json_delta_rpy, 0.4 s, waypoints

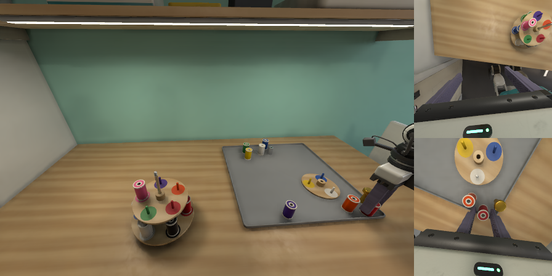R 280 -627 39, 0 0 -100, 2 -100 0, 42. L 370 269 297, 0 0 -100, 0 -100 0, 128. Base. Head -20 30. Camera 155 -31 472, 81 -29 -50, -34 -94 0

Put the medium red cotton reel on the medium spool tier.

{"right": {"position": {"x": -0.1, "y": -0.1, "z": 0.2}, "grip": 0.18}, "head": {"pan": 0.1, "tilt": 0.1}}
